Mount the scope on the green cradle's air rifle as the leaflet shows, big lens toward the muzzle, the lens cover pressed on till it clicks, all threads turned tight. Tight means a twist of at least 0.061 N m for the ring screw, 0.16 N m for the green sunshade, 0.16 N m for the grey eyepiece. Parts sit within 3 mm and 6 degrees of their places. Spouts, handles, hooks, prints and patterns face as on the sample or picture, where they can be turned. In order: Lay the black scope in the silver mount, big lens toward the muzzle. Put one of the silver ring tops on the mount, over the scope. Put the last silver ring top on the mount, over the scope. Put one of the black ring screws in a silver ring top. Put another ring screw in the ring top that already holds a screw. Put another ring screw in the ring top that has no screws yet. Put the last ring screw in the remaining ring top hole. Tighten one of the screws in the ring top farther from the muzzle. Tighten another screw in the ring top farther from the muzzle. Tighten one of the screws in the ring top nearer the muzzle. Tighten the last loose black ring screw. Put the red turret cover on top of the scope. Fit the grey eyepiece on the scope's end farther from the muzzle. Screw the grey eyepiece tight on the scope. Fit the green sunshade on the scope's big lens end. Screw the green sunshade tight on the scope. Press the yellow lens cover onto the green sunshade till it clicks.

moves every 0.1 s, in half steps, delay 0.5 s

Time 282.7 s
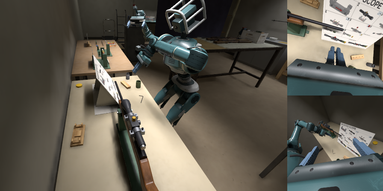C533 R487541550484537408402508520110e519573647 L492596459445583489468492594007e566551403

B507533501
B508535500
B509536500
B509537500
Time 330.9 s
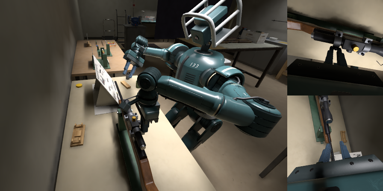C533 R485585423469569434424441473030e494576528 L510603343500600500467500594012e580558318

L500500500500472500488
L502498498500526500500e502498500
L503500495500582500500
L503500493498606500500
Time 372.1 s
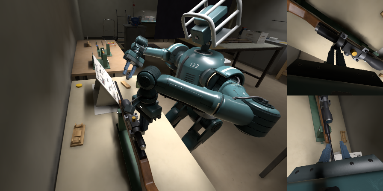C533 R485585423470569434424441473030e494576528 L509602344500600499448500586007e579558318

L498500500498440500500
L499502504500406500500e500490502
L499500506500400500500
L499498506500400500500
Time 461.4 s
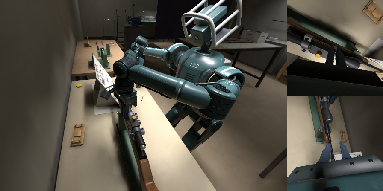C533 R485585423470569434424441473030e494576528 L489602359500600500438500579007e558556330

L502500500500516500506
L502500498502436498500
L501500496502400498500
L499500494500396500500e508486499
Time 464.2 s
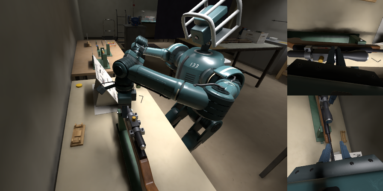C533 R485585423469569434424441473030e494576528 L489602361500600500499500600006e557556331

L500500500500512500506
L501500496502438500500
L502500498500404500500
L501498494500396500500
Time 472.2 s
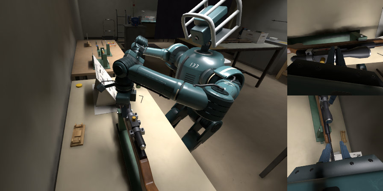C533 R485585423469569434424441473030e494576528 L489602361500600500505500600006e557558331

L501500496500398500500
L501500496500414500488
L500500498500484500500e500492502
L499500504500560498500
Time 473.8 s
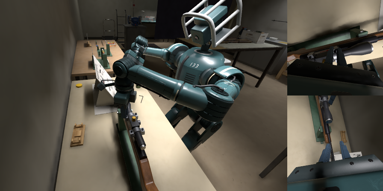C533 R485585423469569434424441473030e494576528 L489603360501600500498500600012e557557331

L499500506500596500500
L499500506500602500500
L501500506500600500500
L503500506500586500510e500500500
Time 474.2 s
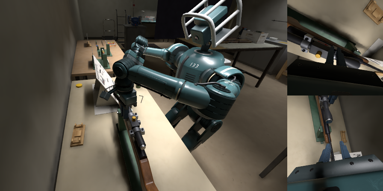C533 R485585423470569434424441473030e494576528 L489603359500600500438500578008e558556330

L502500500500516500505
L501500496502440500500
L501500494502404500500
L501500494500398500500
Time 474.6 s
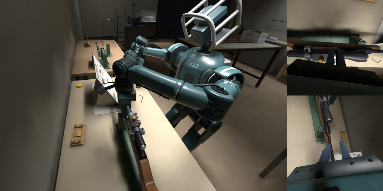C533 R485585423469569434424441473030e494576528 L489603361500600500503500600007e556558331

L501500496500400500500
L501500496500414500488
L500500498500484500500
L499500504500560500500e496498503
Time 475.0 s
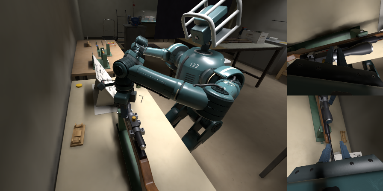C533 R485585423469569434424441473030e494576528 L489602360500600501498499600012e557557330

L499500506500594500500
L499500506500600500500
L501500506500602498500
L503500506500588500510
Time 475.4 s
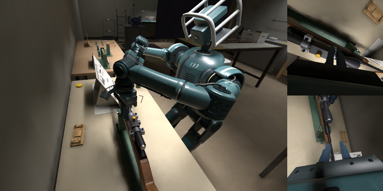C533 R485585423469569434424441473030e494576528 L489602359500600500438500579007e558556330

L502500500500514500505
L501502496500438500500
L501502496500404500500
L499500494502400500500e502486502
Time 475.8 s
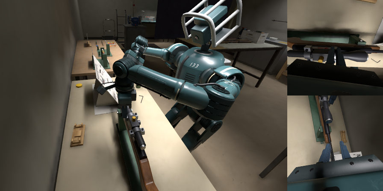C533 R485585423469569434424441473030e494576528 L489602361500600500503500600007e557557331

L501500494502400500500
L503498495500414500488
L502500500500484500500
L499500504500560500500
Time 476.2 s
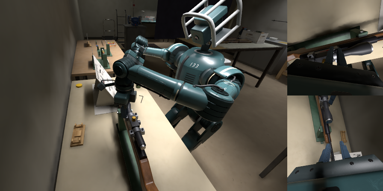C533 R485585423469569434424441473030e494576528 L489603361500600500497500600012e557557330

L499500506500594500500
L499500506500602500500
L501500506500602500500
L503500506500586500510
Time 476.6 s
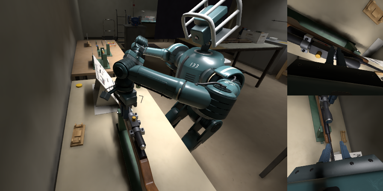C533 R485585423469569434424441473030e494576528 L489603359500600500438500579007e558556330

L502500500500514500506
L501500496500440498500
L501500494500406498500e504486501
L501500494500398500500
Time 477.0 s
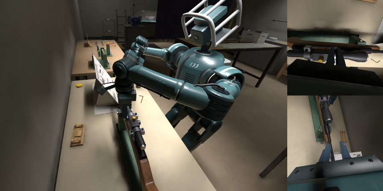C533 R485585423469569434424441473030e494576528 L489603361500600501503499600006e557558330

L501498494500398500500
L503500495500412500488
L500500498500484500500
L499500504500560500500
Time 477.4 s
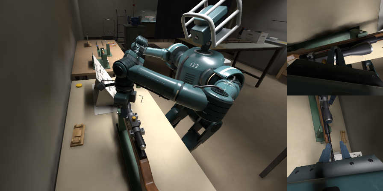C533 R485585423469569434424441473030e494576528 L489603361501600501498499600011e557557330

L499500506500596500500
L501500506500602500500
L501500506500600500500
L503500506500586500510
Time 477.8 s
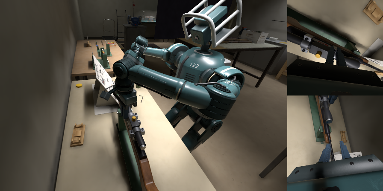C533 R485585423470569434424441473030e494576528 L489602359500600500438500578007e558556330

L502500500500514500506e498492502
L501502496500440498500
L501502496500406500500
L499500496500400500500
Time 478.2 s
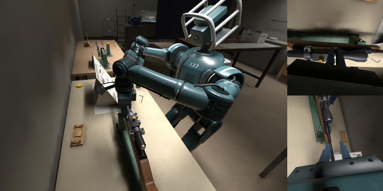C533 R485585423469569434424441473030e494576528 L489602361500600501503499600007e557558330

L501500494500398500500
L501500496500414500487
L502500500500484500500
L499500504500560500500
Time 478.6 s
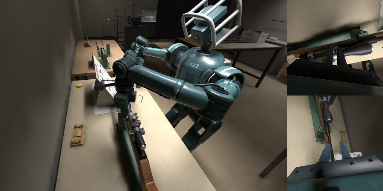C533 R485585423469569434424441473030e494576528 L489603360501600500497500600012e557556330

L499500506500594500500
L501500506500594500500
L501500504500558500500
L502500502500520500500
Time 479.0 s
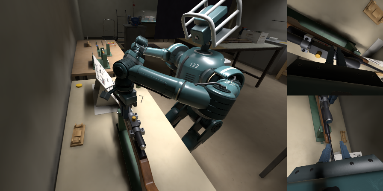C533 R485585423470569434424441473030e494576528 L489603359500600500438500579007e558556330

hold
L502500500
L502500500500506498500
L502500502500542498500
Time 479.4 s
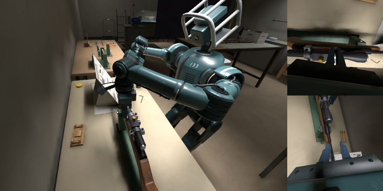C533 R485585423470569434424441473030e494576528 L489603361500600500495500600007e557557330

L503500504500566498510e498498502
L502500500500512500505
L502500498502440500500
L501500496500406500500
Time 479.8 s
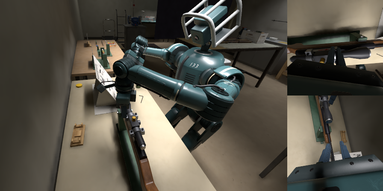C533 R485585423469569434424441473030e494576528 L489603361500600500500500600007e557558330

L501500494500400500500
L501500494500400500500
L501500496500414500488
L500500500500486500500
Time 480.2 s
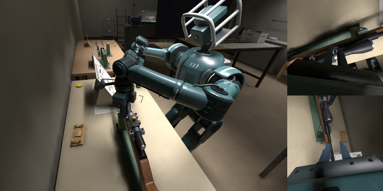C533 R485585423469569434424441473030e494576528 L489603361500600500515500599012e557557330

L499500504500560500500e498498502
L499500506500592500500
L499500506500598500500
L501500506500600498500
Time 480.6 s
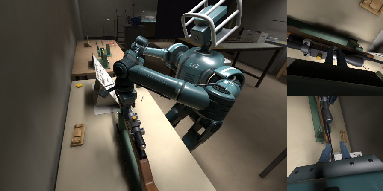C533 R485585423469569434424441473030e494576528 L489603360500600500444500583008e558556330

L501500506500586498510
L502500500500514500505
L501500496502440500500
L501500494502406500500
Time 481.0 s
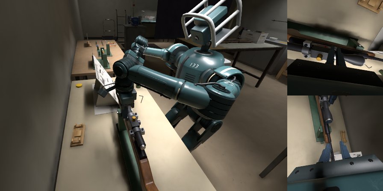C533 R485585423469569434424441473030e494576528 L489603360500600500483500598007e557557330

L499500494500400500500e506488499
L501500496500402500500
L503500495500416500488
L502500498500484500500
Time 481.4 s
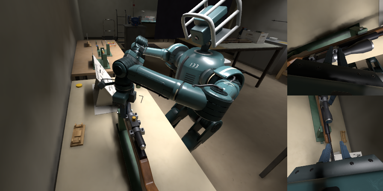C533 R485585423469569434424441473030e494576528 L489603361501600500514500599012e557558330

L499500504500558500500
L499500506500594500500
L499500506500600500500
L501500506500600500500
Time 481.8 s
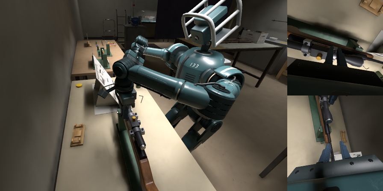C533 R485585423469569434424441473030e494576528 L489602360500600501444500583009e558556330

L501500504500586500510
L500500500500514500505e498494502
L499500496500440500500
L501500496500406500500
